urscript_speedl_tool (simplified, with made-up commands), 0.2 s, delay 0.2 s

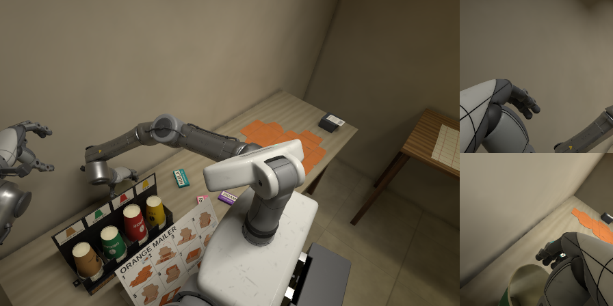R -361 1016 793, -7 100 5, 51 0 86, 104, tips 9 -10 133, 25 112 135, 7 113 135, -11 113 132. L -401 536 515, 23 78 58, 40 46 -79, 77, tips 11 -4 134, 26 -97 135, 7 -97 136, -10 -43 71. Base. Camera 1164, 9 69 72, 99 -12 0

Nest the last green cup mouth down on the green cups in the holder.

right: speedl(in_tool([0.001, -0.002, 0.006, 0.00, 0.00, 0.00]), a=5)
right: rq_move(0)
right: set_thumb([0.001, 0.007, 0.000])
right: set_index([0.000, -0.012, 0.003])
right: set_middle([-0.002, -0.008, 0.003])
right: set_ring([0.000, -0.005, 0.002])
left: speedl(in_tool([0.000, 0.000, 0.000, 0.00, 0.00, 0.00]), a=5)
left: rq_move(65)
left: set_thumb([0.000, 0.000, 0.000])
left: set_index([0.000, 0.000, 0.000])
left: set_middle([0.000, 0.000, 0.000])
left: set_ring([0.000, 0.000, 0.000])
set_base([0.000, 0.000, 0.00])
